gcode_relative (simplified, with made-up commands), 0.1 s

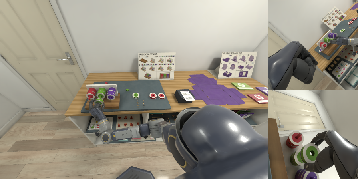R 591 -50 124, 87 -50 1, 35 62 71, 56, tips 16 9 124, 24 80 126, 6 80 126, -10 43 56, -22 42 51. L 438 344 348, 24 -35 -91, -52 74 -42, 0, tips 21 -44 80, 18 -47 124, 6 -44 74, -10 -40 66, -22 -39 60. Base. Head -33 42. Camera 104 -43 633, 62 -40 -67, -54 -84 0

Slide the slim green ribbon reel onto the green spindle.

T1 G91 G1 X1.6 Y-0.6 Z0.3 A-0.2 B-0.2 C0.0 S41.0
